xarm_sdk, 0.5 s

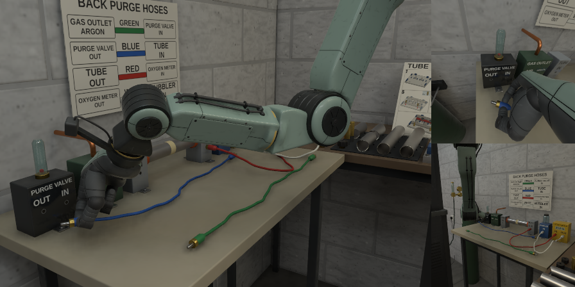R 405 531 886, 4 43 -90, 91 -40 -15, 2, tips 22 41 128, 24 69 130, 8 54 76, -14 52 68. Base. Camera -215 832 1207, 66 -71 -25, -73 -68 -1
arm.set_servo_cartesian([405.0, 531.3, 886.4, -170.8, -23.9, 62.6])
arm.set_gripper_position(11)
arm.move_thumb(22.0, 41.0, 127.7)
arm.move_index(24.4, 69.3, 130.1)
arm.move_middle(8.3, 54.0, 75.5)
arm.move_ring(-13.7, 52.1, 67.5)
base.move(0.0, 0.0, 0.0)

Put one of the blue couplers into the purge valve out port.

arm.set_servo_cartesian([400.5, 537.2, 891.7, -165.3, -21.9, 40.5])
arm.set_gripper_position(0)
arm.move_thumb(24.0, 53.2, 122.7)
arm.move_index(26.4, 57.8, 124.2)
arm.move_middle(8.3, 53.5, 75.9)
arm.move_ring(-13.7, 51.4, 67.6)
base.move(0.2, 0.0, 0.0)
